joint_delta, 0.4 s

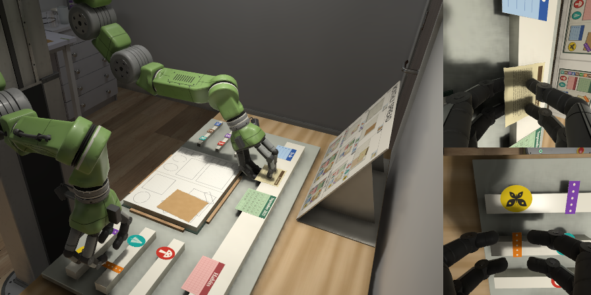R joints 13 -20 60 67 129 136 25, 451 -283 71, 0 1 -100, -2 100 1, 31, tips 19 -28 131, 18 19 131, -18 19 131, -18 -20 131. L joints -3 -12 52 55 158 71 -16, 630 173 42, 56 0 -83, 83 0 56, 21, tips 18 18 147, 18 -19 146, -18 -19 147, -18 19 147. Torso joints 748. Base. Camera 868 -663 657, -35 77 -53, 90 43 5

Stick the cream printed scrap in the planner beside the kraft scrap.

R500500500500500500500489t500509500i500497500m500497500r500503500 L506612514385448679426484t500491500i500509500m500509500r500491500 B500500500
